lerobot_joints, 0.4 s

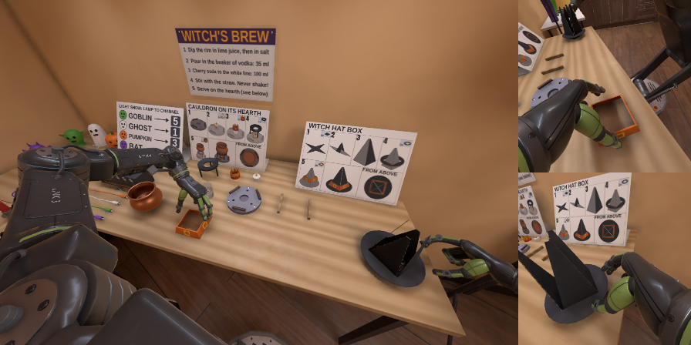R joints 53 65 -69 72 145 -45 -30, 526 -311 66, -10 72 -69, 97 22 9, 64, tips 15 7 125, 24 86 125, 7 86 125, -10 41 66, -21 39 59. L joints 94 73 -124 72 -38 85 95, 335 431 54, -44 -9 -89, -21 98 0, 96, tips 15 12 123, 24 -104 125, 6 -106 125, -10 -40 67, -21 -39 60. Torso joints 450. Base. Head 27 40. Camera 98 38 579, 68 34 -65, 45 -89 0
{"right_j1.pos": 52.7, "right_j2.pos": 64.5, "right_j3.pos": -69.3, "right_j4.pos": 72.4, "right_j5.pos": 144.6, "right_j6.pos": -45.2, "right_j7.pos": -29.8, "right_grip.pos": 66, "right_thumb_x.pos": 15.1, "right_thumb_y.pos": 7.3, "right_thumb_z.pos": 124.5, "right_index_x.pos": 23.6, "right_index_y.pos": 86.2, "right_index_z.pos": 125.3, "right_middle_x.pos": 6.8, "right_middle_y.pos": 86.0, "right_middle_z.pos": 125.3, "right_ring_x.pos": -9.9, "right_ring_y.pos": 40.6, "right_ring_z.pos": 65.8, "right_little_x.pos": -21.0, "right_little_y.pos": 38.8, "right_little_z.pos": 59.3, "left_j1.pos": 94.2, "left_j2.pos": 72.8, "left_j3.pos": -123.8, "left_j4.pos": 72.1, "left_j5.pos": -38.1, "left_j6.pos": 84.6, "left_j7.pos": 94.7, "left_grip.pos": 100, "left_thumb_x.pos": 15.0, "left_thumb_y.pos": 11.9, "left_thumb_z.pos": 122.9, "left_index_x.pos": 23.6, "left_index_y.pos": -104.4, "left_index_z.pos": 124.8, "left_middle_x.pos": 6.3, "left_middle_y.pos": -106.2, "left_middle_z.pos": 125.2, "left_ring_x.pos": -9.8, "left_ring_y.pos": -39.7, "left_ring_z.pos": 66.5, "left_little_x.pos": -21.1, "left_little_y.pos": -39.0, "left_little_z.pos": 59.6, "t1.pos": 450.3, "forward.pos": 0.0, "left.pos": 0.0, "turn_left.pos": 0.0, "pan.pos": 26.6, "tilt.pos": 40.1}

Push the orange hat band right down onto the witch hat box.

{"right_j1.pos": 52.7, "right_j2.pos": 64.6, "right_j3.pos": -69.2, "right_j4.pos": 72.5, "right_j5.pos": 144.6, "right_j6.pos": -45.2, "right_j7.pos": -29.8, "right_grip.pos": 66, "right_thumb_x.pos": 15.0, "right_thumb_y.pos": 7.8, "right_thumb_z.pos": 124.3, "right_index_x.pos": 23.5, "right_index_y.pos": 86.3, "right_index_z.pos": 125.3, "right_middle_x.pos": 6.8, "right_middle_y.pos": 86.2, "right_middle_z.pos": 125.3, "right_ring_x.pos": -10.0, "right_ring_y.pos": 40.9, "right_ring_z.pos": 65.9, "right_little_x.pos": -20.7, "right_little_y.pos": 38.9, "right_little_z.pos": 59.3, "left_j1.pos": 88.9, "left_j2.pos": 70.5, "left_j3.pos": -123.8, "left_j4.pos": 69.3, "left_j5.pos": -36.1, "left_j6.pos": 81.5, "left_j7.pos": 90.8, "left_grip.pos": 100, "left_thumb_x.pos": 15.1, "left_thumb_y.pos": 11.8, "left_thumb_z.pos": 123.3, "left_index_x.pos": 23.6, "left_index_y.pos": -105.7, "left_index_z.pos": 124.5, "left_middle_x.pos": 6.2, "left_middle_y.pos": -106.0, "left_middle_z.pos": 125.3, "left_ring_x.pos": -9.9, "left_ring_y.pos": -39.8, "left_ring_z.pos": 66.9, "left_little_x.pos": -20.9, "left_little_y.pos": -38.9, "left_little_z.pos": 59.5, "t1.pos": 450.3, "forward.pos": 0.0, "left.pos": 0.1, "turn_left.pos": 0.0, "pan.pos": 26.5, "tilt.pos": 40.1}
